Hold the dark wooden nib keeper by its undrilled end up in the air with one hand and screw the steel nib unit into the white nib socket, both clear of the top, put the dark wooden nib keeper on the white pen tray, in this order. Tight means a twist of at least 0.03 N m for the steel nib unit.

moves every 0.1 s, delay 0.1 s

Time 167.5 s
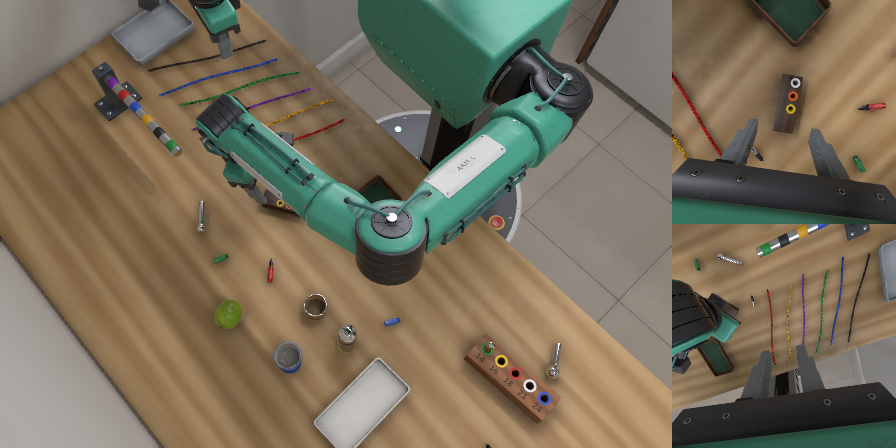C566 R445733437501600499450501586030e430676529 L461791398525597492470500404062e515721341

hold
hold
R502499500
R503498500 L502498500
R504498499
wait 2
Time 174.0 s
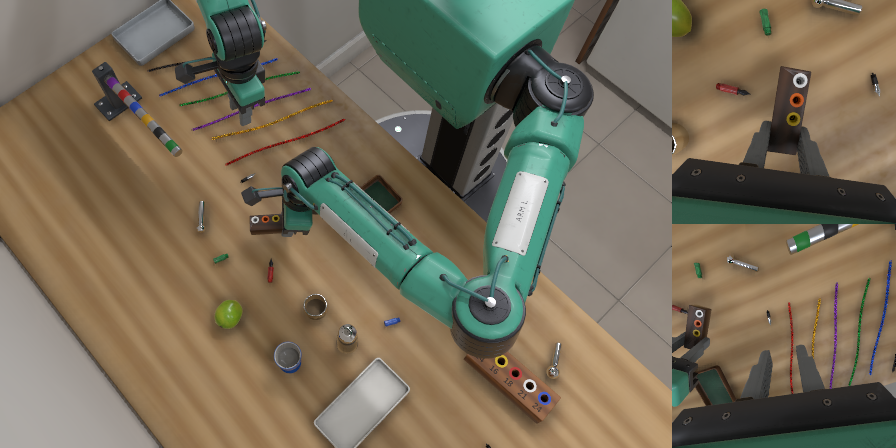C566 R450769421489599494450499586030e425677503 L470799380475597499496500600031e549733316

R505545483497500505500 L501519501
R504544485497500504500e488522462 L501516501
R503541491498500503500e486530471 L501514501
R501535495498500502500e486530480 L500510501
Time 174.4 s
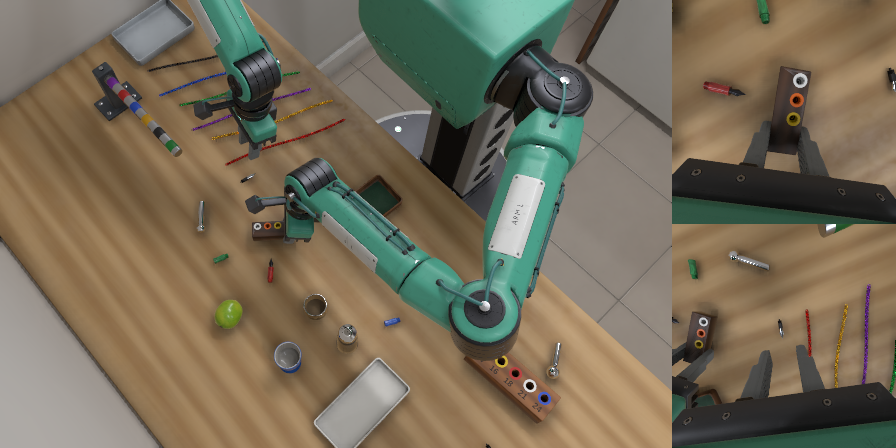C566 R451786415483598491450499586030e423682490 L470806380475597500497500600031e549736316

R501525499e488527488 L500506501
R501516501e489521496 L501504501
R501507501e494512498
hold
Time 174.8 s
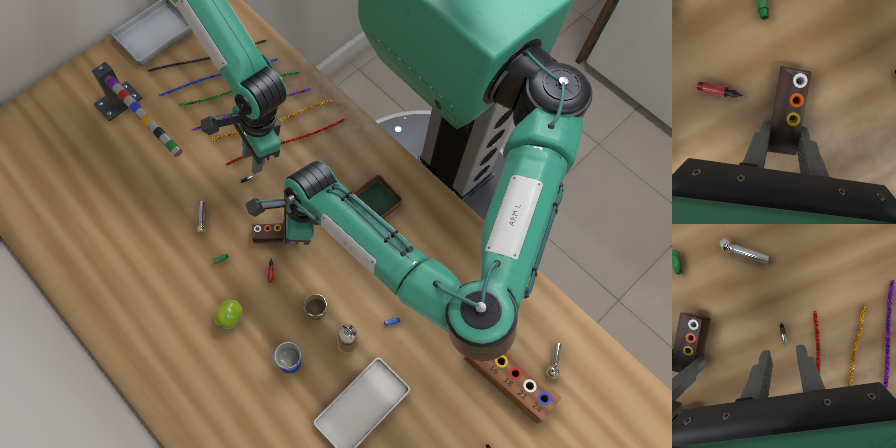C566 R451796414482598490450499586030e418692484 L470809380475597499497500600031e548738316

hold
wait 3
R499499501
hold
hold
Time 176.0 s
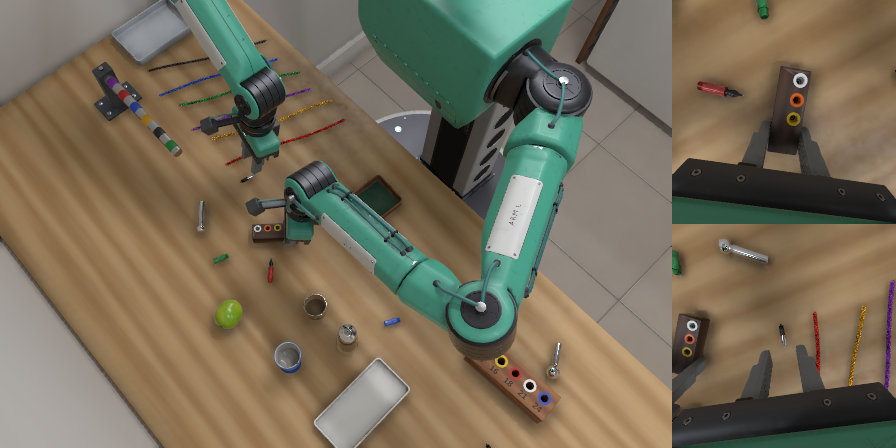C566 R451796414482598490450499586030e417693485 L470809380475597499497500600054e548738316

hold
R501500501 L501499501500500501500
R500506500 L500498501500500504500
R499513499 L500497501500500508500
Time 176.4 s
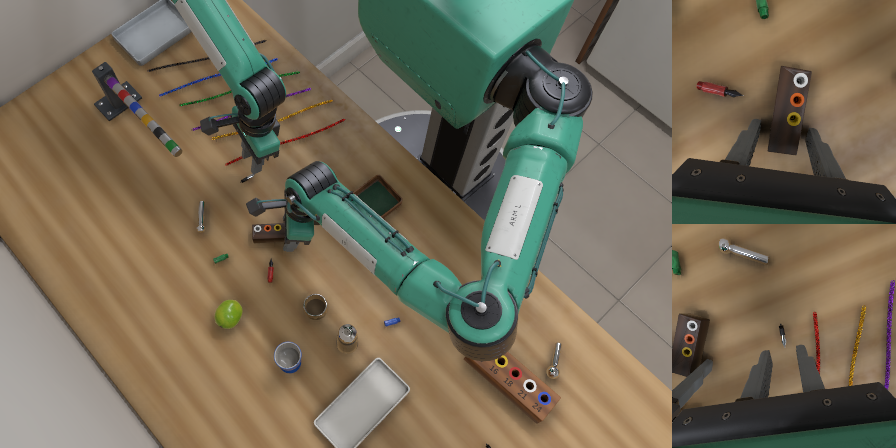C566 R451797414482598490450499586030e417694484 L470809380472596499497500600055e549738316

R499519498499500500500 L501497500499500512500
R499523499e492524493 L501497500499500515500
R500523500e489530496 L501497501499500516500
R500519501e491525497 L501498501500500516500
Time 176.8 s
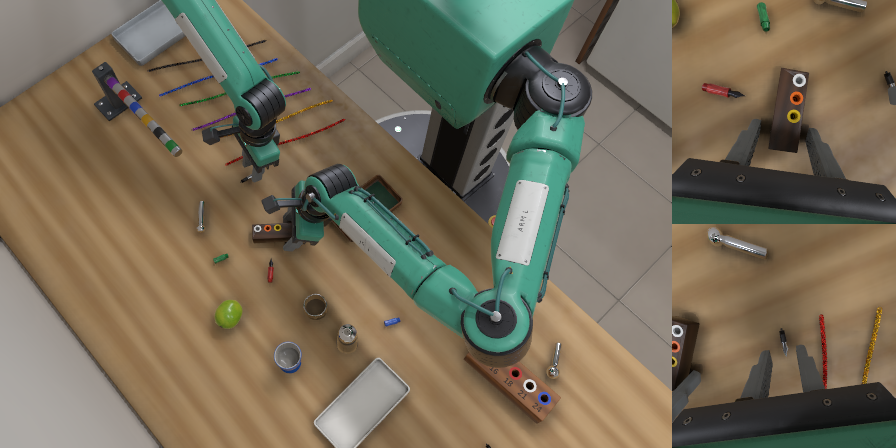C566 R450807413482598490450500586030e414703482 L470808380454589498496500600055e556742314

R500512501 L501499501500500517500
R501507501 L502500501499499517500
L501500501499499516500
L499500500499500516500
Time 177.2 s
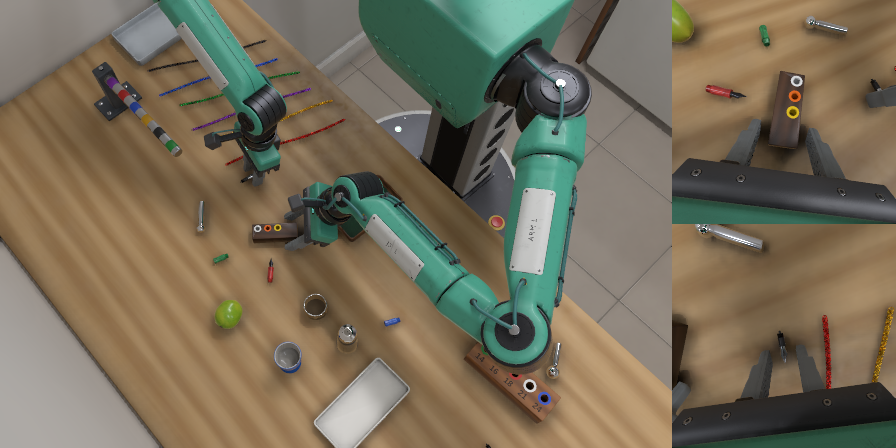C566 R450809413481598489450500586030e413706481 L470808380436577497496500600055e563748312

L499500500499500513500
L500499501500500510500
hold
hold
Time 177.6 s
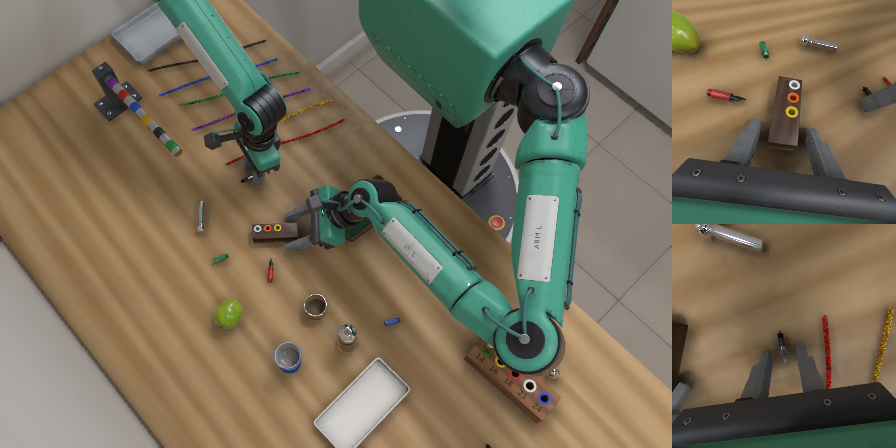C566 R450809413482598489450500586030e413706481 L469808380424565497496500600055e570757312

L500499500
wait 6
R500502500 L499499500
R500500500500499500470 L499499500500500500460
L499499501500500500460
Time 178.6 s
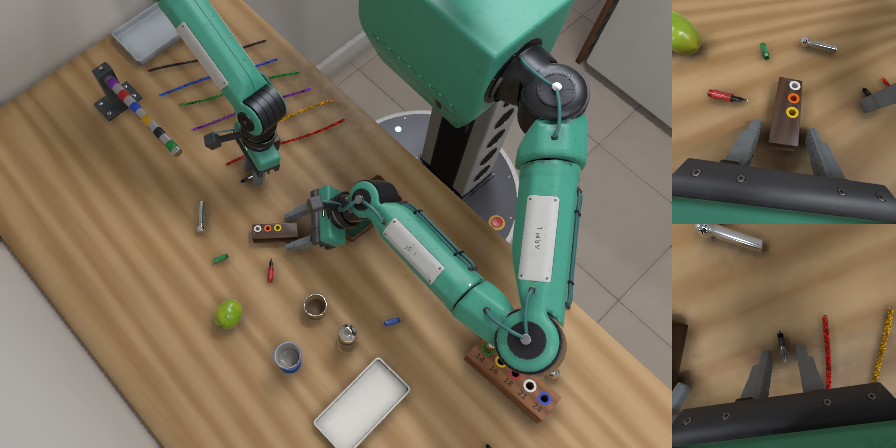C566 R450809413482598489450500586030e413706482 L469808380424565497496500600055e570757312

L500499501500500500460
L501499501500500501468
R500499501 L501498501
R500495501 L500495501
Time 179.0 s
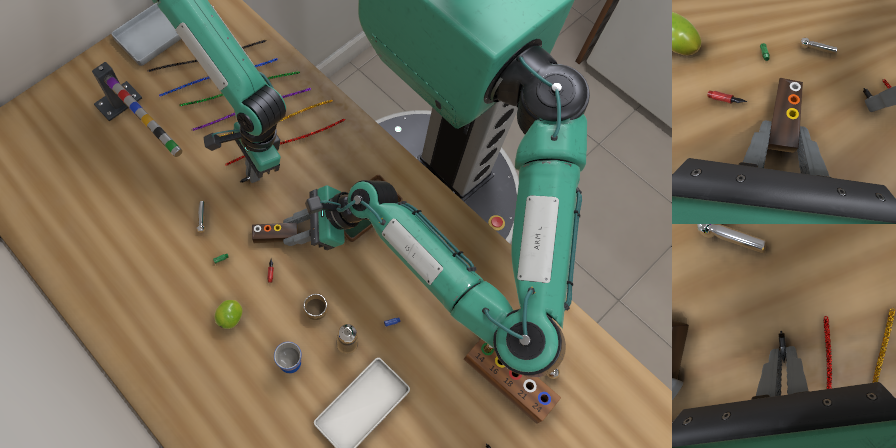C566 R450809413482598489449500586007e413706482 L469808380424564497496499600032e570757312

R500490501 L500490501
R501480501 L501480501
R501472501 L501472501
R501469501e505482511 L501469501
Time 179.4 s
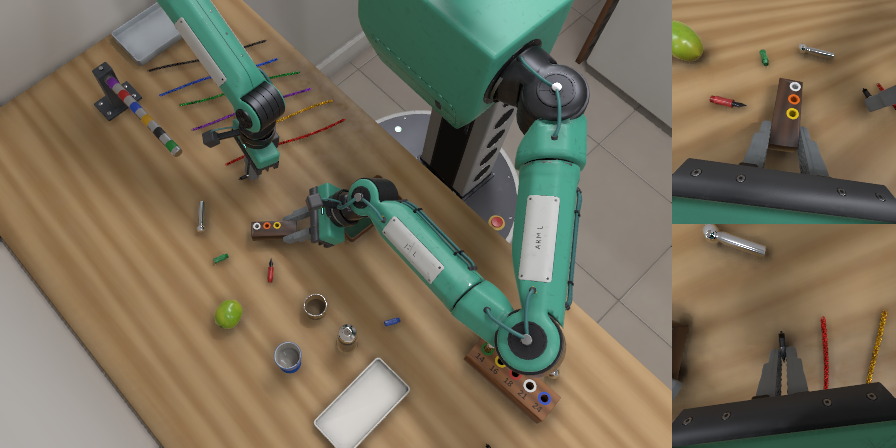C566 R450803413482598489449500586007e414702485 L469802380423564497496499600031e570752311

R500472500e506484508 L500472501
R500483500 L500482500
hold
hold
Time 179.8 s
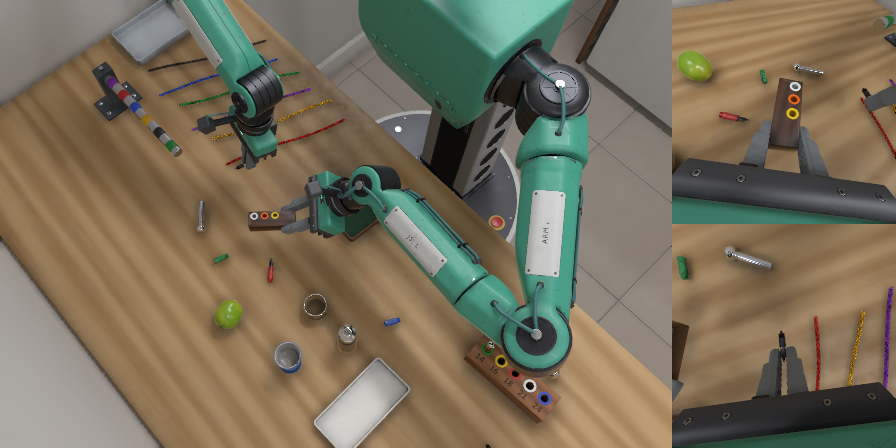C566 R450794413482598489449500586007e415697488 L469793380423564497496499600031e570747311

L501500501
R501498501500501500500
R501494500502502496500 L500497501
R501489499504503493500 L499494501
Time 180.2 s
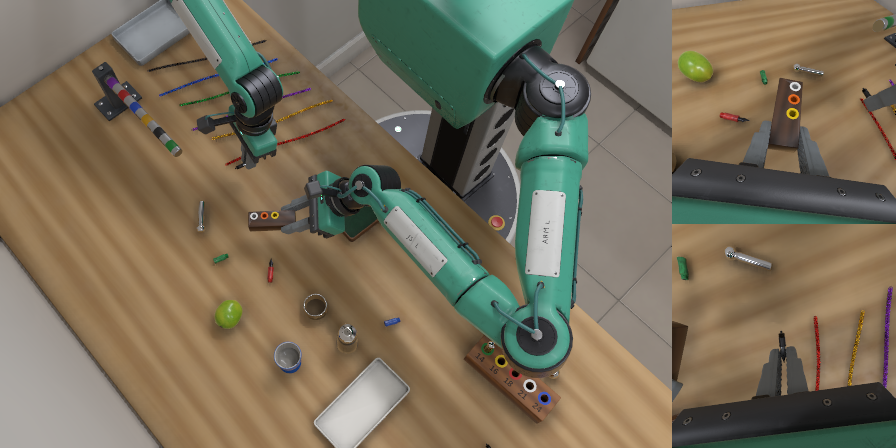C566 R450794413482598489449500586007e415697488 L469793380423564497496499600031e570747311

R501484498507505489500 L498491501499501500500
R502478497508506486500 L498489501
R502475496507506485500 L498487501500502500500
R501475496507506485500 L498488501
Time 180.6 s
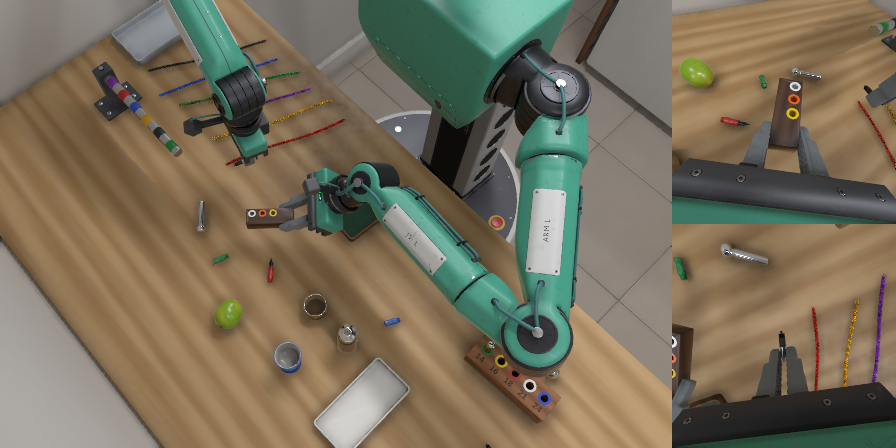C566 R450786412499600500456500590007e414698491 L468789380423564498497500600031e569744311

R500475495507506484500 L497488501500501500500
R499475493506506484500 L497488501500502500500
R498475492505506484500 L498488501
R497475492505506484500 L498487501500501500500
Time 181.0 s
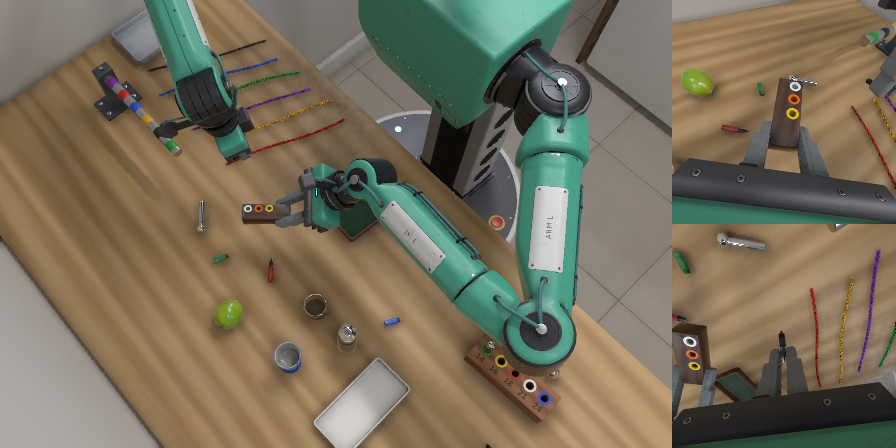C566 R450775409523597508464501593007e413701492 L467784380424565500500500600031e569740310

R495476492505506483500 L498487501500501500500
R494477491505507483500 L497487501500502500500
R493478490504507484500e498509493 L497488501
R492479489503506484500e498509491 L498488501
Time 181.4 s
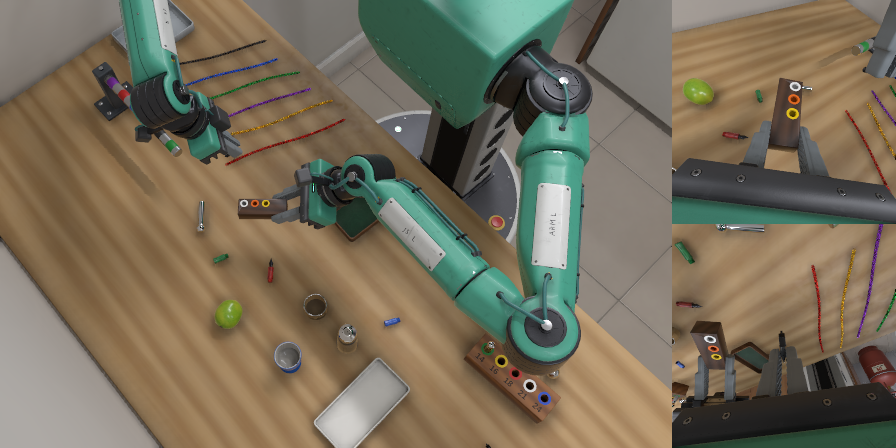C566 R447765405547588511474502596007e411705490 L465779380424565501502500600031e568736310

R491480488503506483500 L498488501500501501500
R490479488503507483500 L498487501500502501500
R490480488502507483500 L498488501500502500500
R490480487502507483500 L498487501
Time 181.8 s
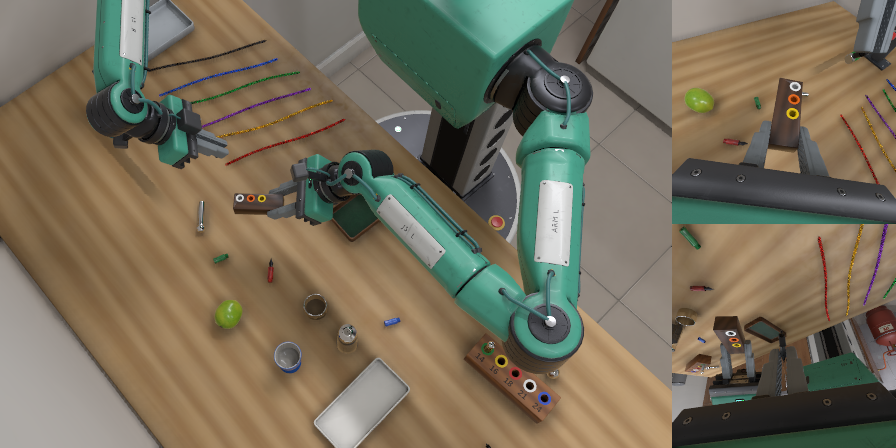C566 R444758400565575509482503598007e410709488 L464775380423564503503500600031e569734311

R490480486501506483500 L498487501500501500500
R491480485501506484500 L498488501500501500500
R496481482500507483500 L498488501500502500500
R502484479500507483500 L498488501
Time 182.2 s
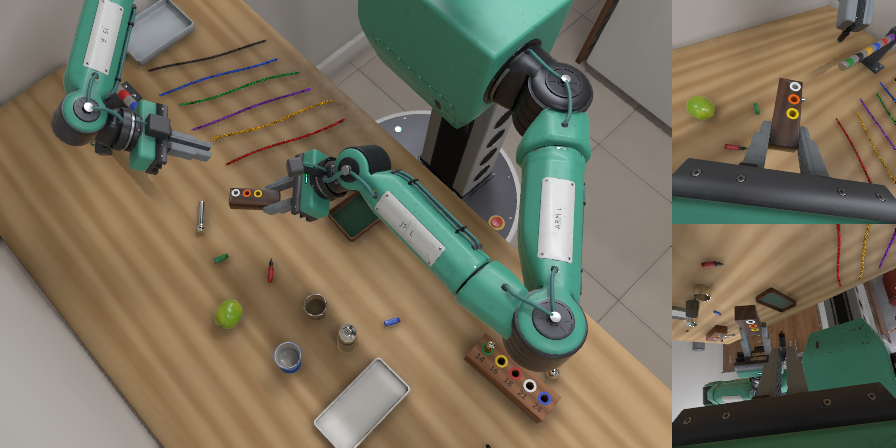C566 R439749394582557503493505600007e410715484 L463770380424565504505499600031e568730311

R510491481499507483500 L497487501
R517497484499507484500 L497487501500501501500
R519502489499506486500 L498489501
R517504493499504490500 L499491501499501500500
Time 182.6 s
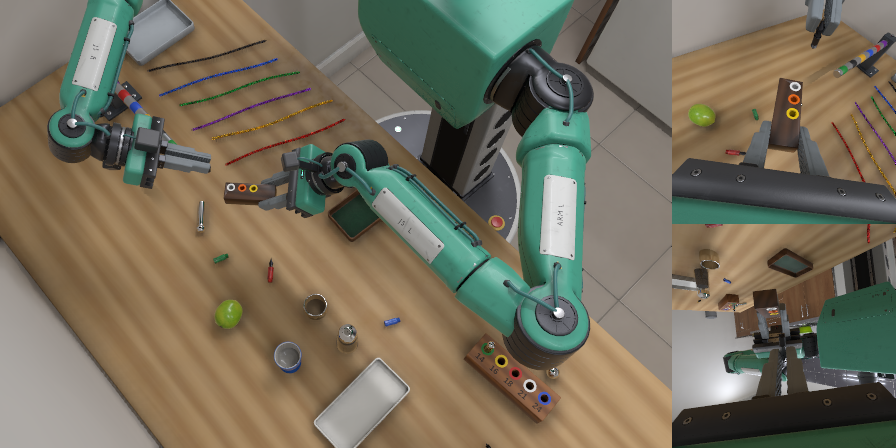C566 R443745385594532493505506600007e409724480 L462764380424564506507500600031e568726311

R513505496499502495500 L499493501
R509503498 L500495501
hold
hold
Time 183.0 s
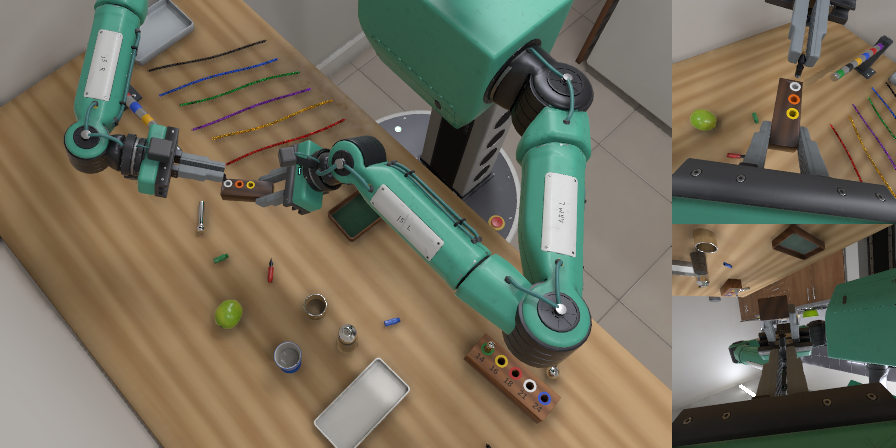C566 R447747383596526490508507599007e408727480 L461762381424565506508500600031e568725311

hold
L500499501
hold
R501500501
R502502502499500499500
R502504503
R501504502
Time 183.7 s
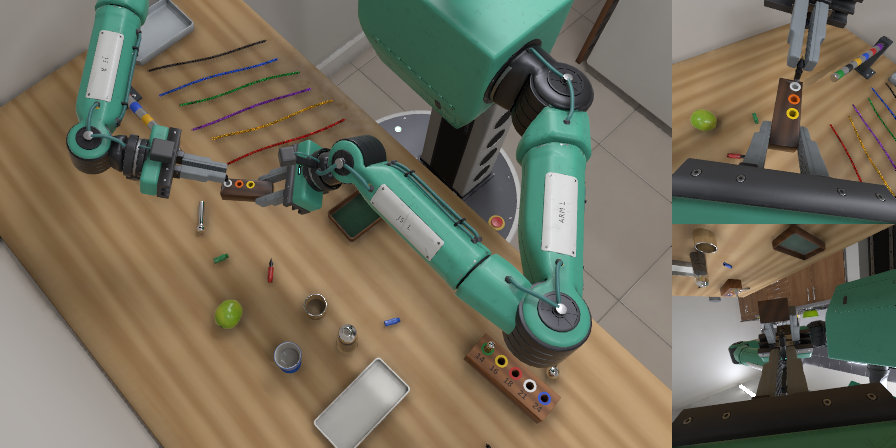C566 R448748383596525490508507599007e408727481 L461762381424565506508500600031e568725311

R501504501
R501504501
R501504501
R501503501e501500497
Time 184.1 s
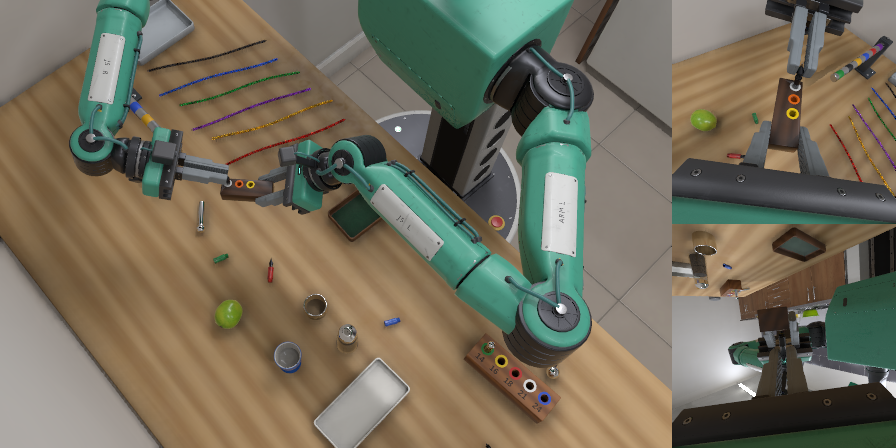C566 R448750383596525490508507599007e408728481 L461762381424565506508500600031e568725311

R501503501e501499497
R501503501
R501503501
hold
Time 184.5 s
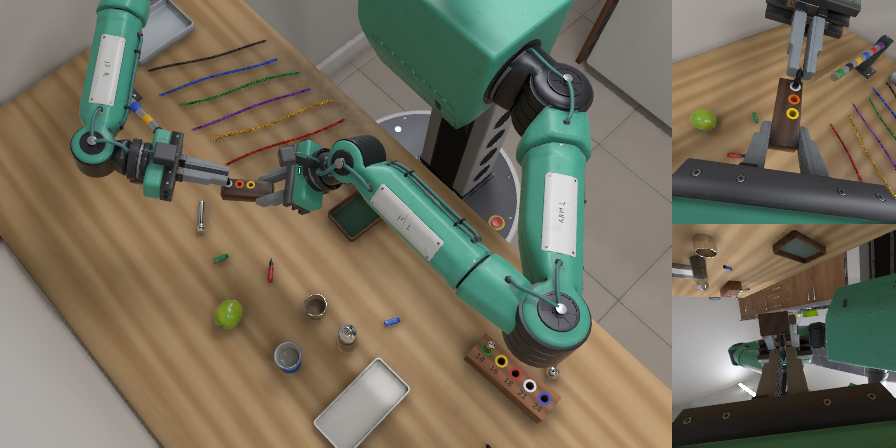C566 R448751383596525490508507599007e408728481 L461762381425565506508500600031e567725311

hold
hold
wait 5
R501501501
R501504501
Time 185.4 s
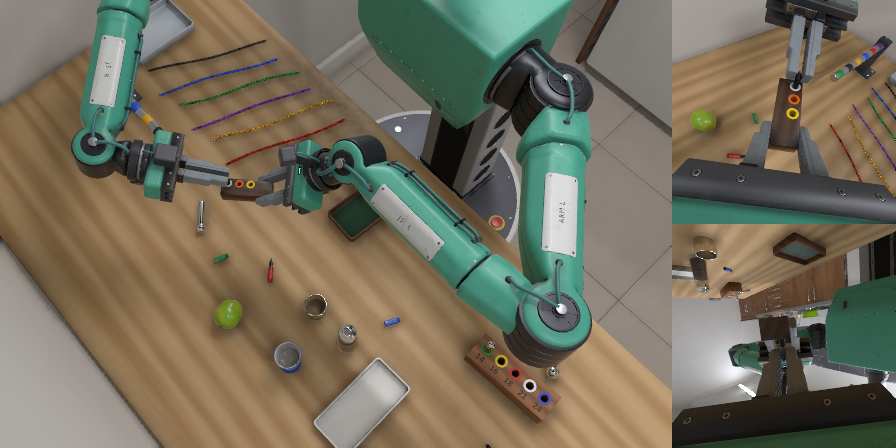C566 R448752383596525490508507599007e408728481 L461762381424565506508500600031e568725311

R501504501
R501503501500500500517
hold
hold
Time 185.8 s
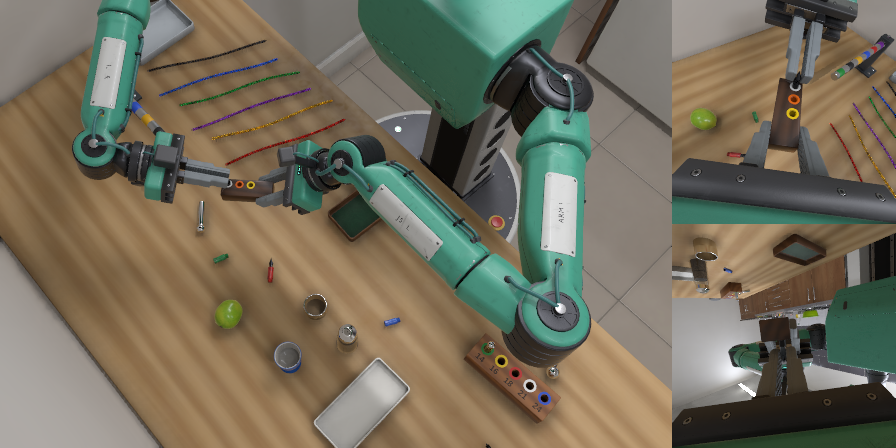C566 R448753383596524490508507599020e408729481 L461762381424565506508500600031e568725311

R501500501
R501500501500500501500
R501499501500501506500
R501498501501501511500
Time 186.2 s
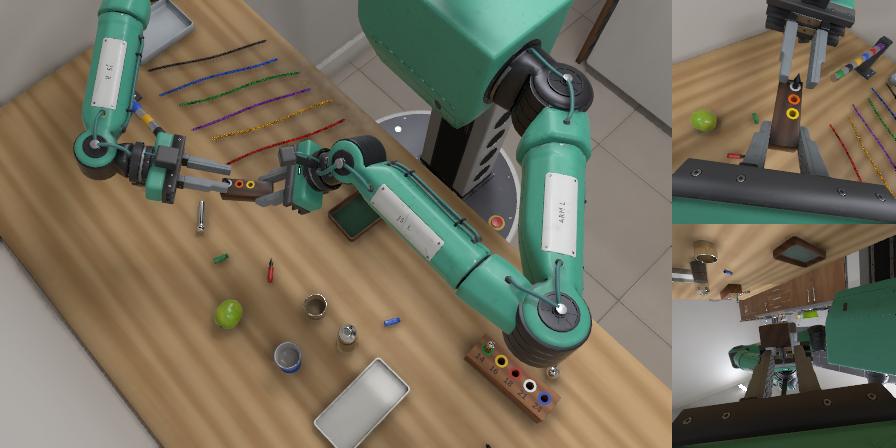C566 R448754383596528490509507599024e408728481 L461762380424565506508500600031e568725311

R501498501502500515500
R501499501502500517500
R501499500502501519500
R501499501502501519500
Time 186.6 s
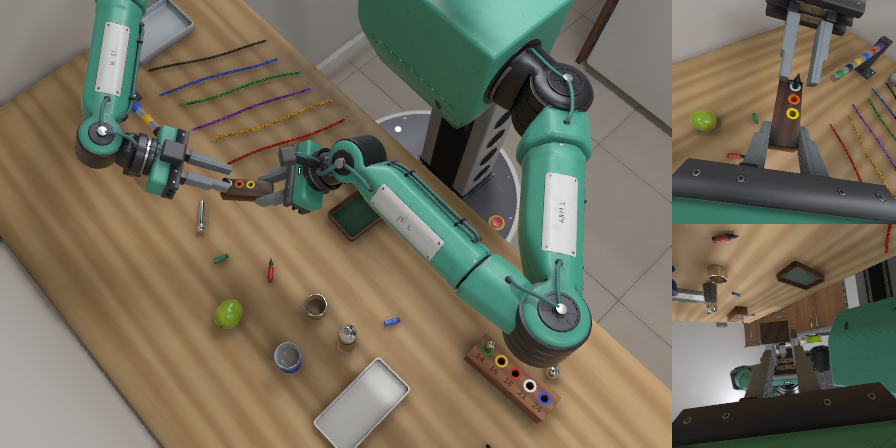C566 R448754383586550490508506600024e410718481 L461762380424565506508500600031e568725311

R501499501502501519500
R501499501502501519500
R501499500502501519500
R500499500502500519500
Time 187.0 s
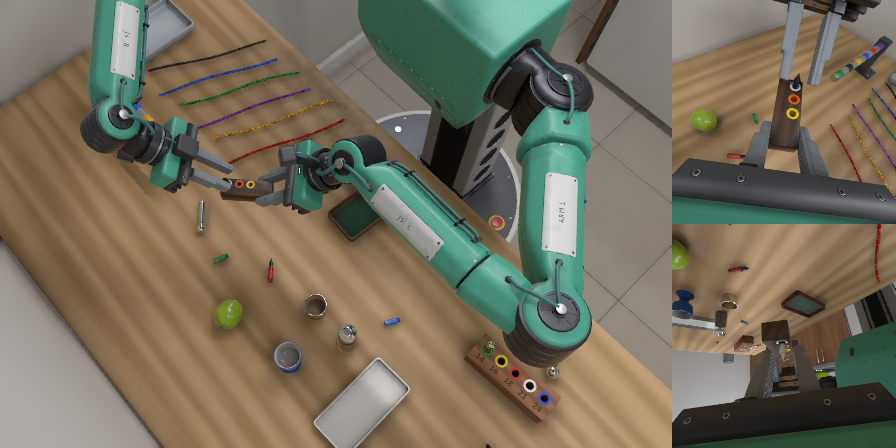C566 R448754383569572491508505600024e413706481 L461762381424565506508500600031e568725311

R500499501502500519500
R500499501502501519500
R500499501502501518500e515472493
R499499501502501518500
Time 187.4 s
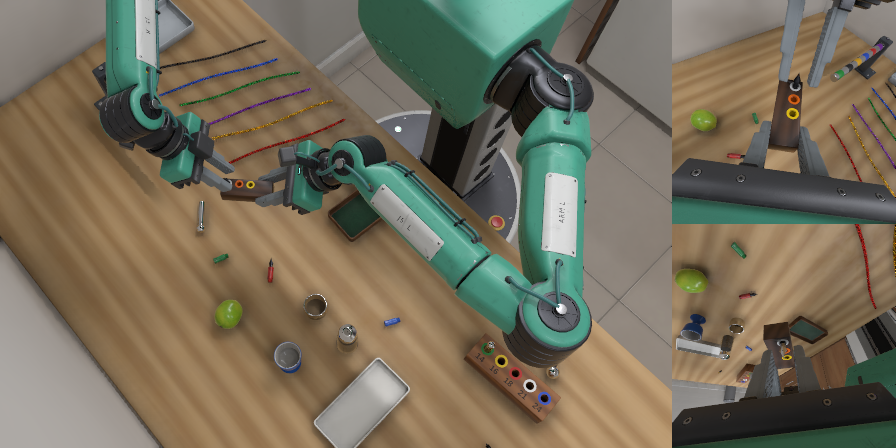C566 R448754383547588493508504600024e418694480 L461762381424565506508500600031e568725311

R500499501502501519500
R500499501503501519500
R500499501503500519500
R500499501502500518500
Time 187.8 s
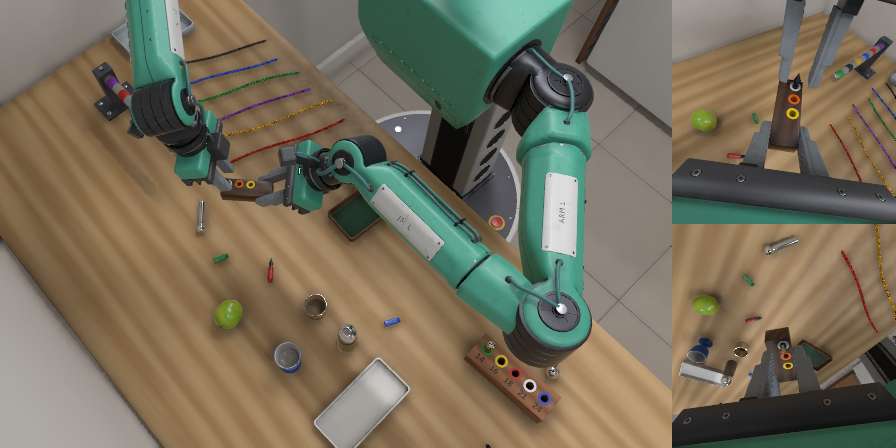C566 R448754383525597496508502600024e424686477 L461762381424565506508500600031e568725311

R500499501501501517500
R500499501501497515500
R500499501500478509500
R500499501500458504500
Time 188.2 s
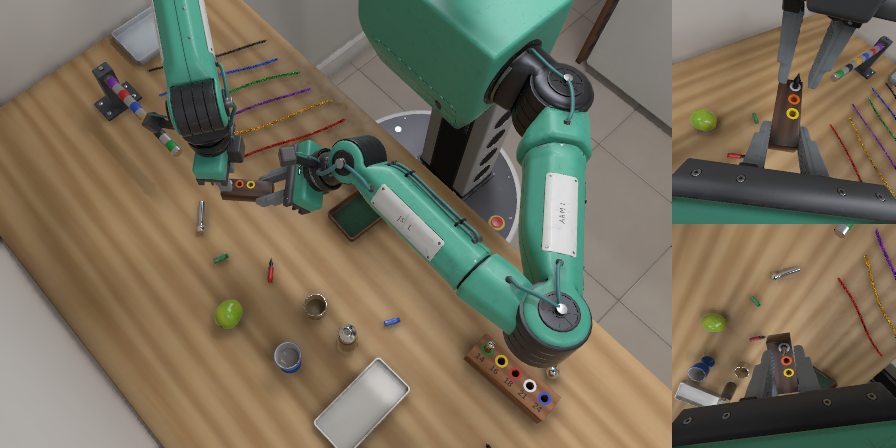C566 R448754383501600499495501600024e431677473 L461762380424565506508500600031e568725311

R499500501500448501500
R500499501499445500500e487518499
R501499502499445500500
R501499502500445500500
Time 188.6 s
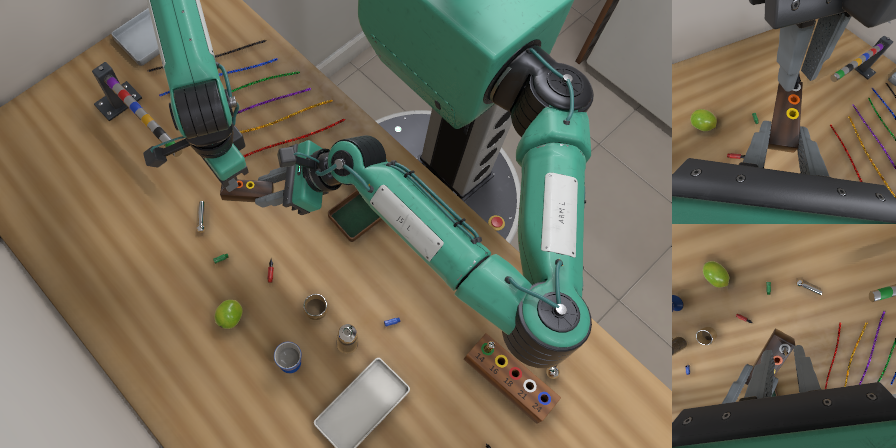C566 R447754383501600499426501567024e426684474 L461762380424565506508500600031e568725311

R500499501500446500500 L501499501
R500499500499446500500e491517497
R501500501499446500500
R501499502500445500500
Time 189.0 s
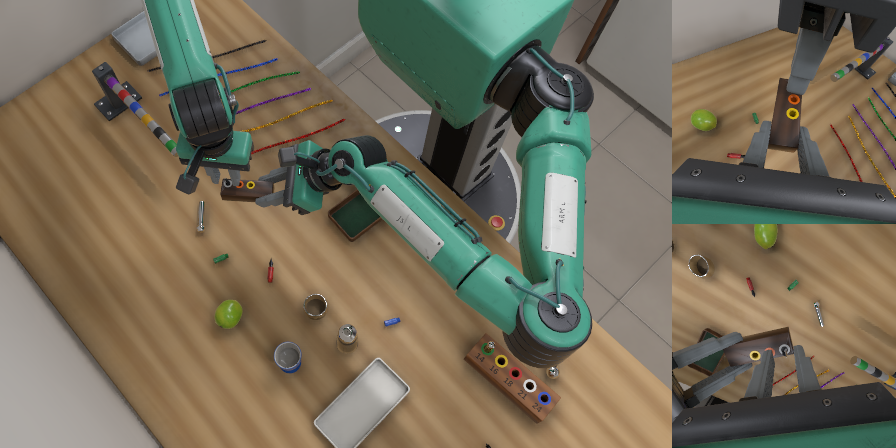C566 R447754383501600499400501493024e422692473 L461762380424565506508500600031e568725311

R500499501500446500500
R500500501499447500500e494514497
R501500501499457500500
R501499501500469501500
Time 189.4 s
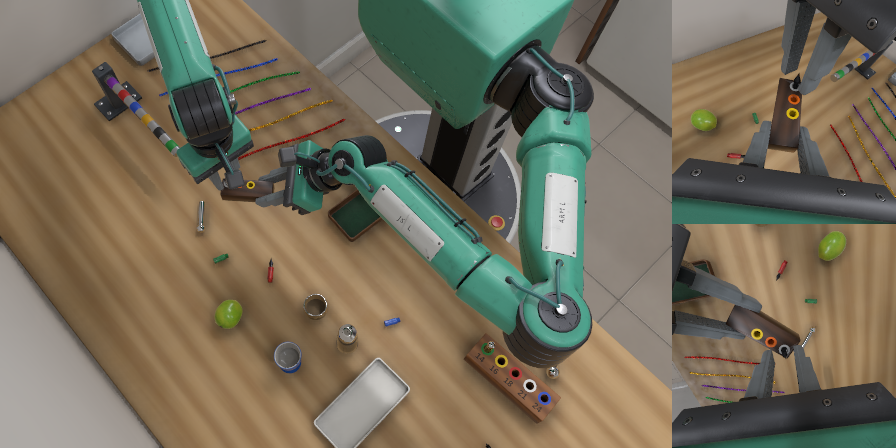C566 R447754383501600499431500428024e419697473 L461762380424565506508500600031e568725311

R501499501500483500500
R501499501500494500500
hold
hold
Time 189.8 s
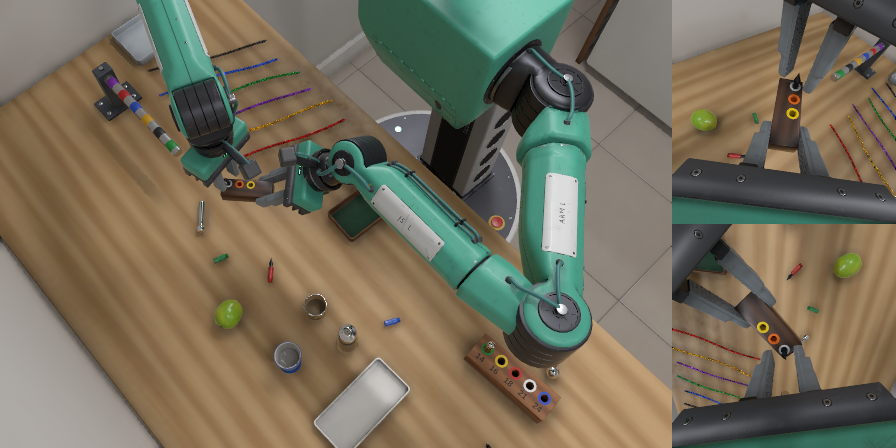C566 R447754383501600499443500418024e418698473 L461762380424565506508500600031e568725311

R500505501501500500500
R500509501501500500476
R500507501501500500500
hold
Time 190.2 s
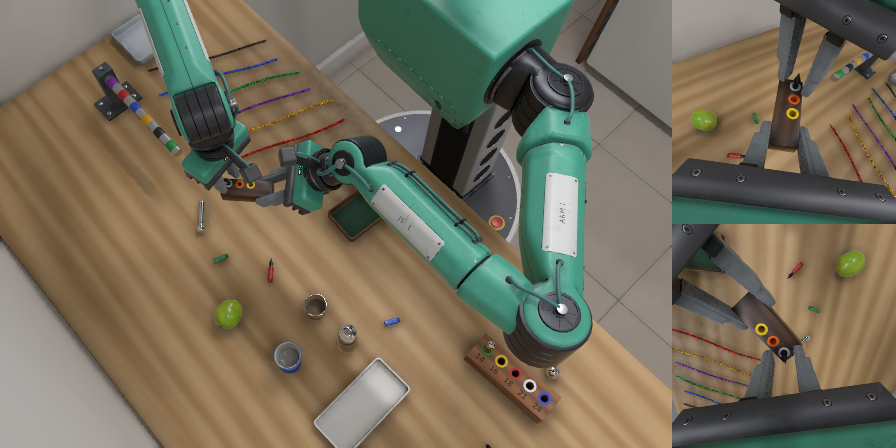C566 R447756383501600500443501418014e418699472 L461762380424565506508500600031e568725311

hold
R501499502500503500500
R501499502500516500500
R500500501500531500500
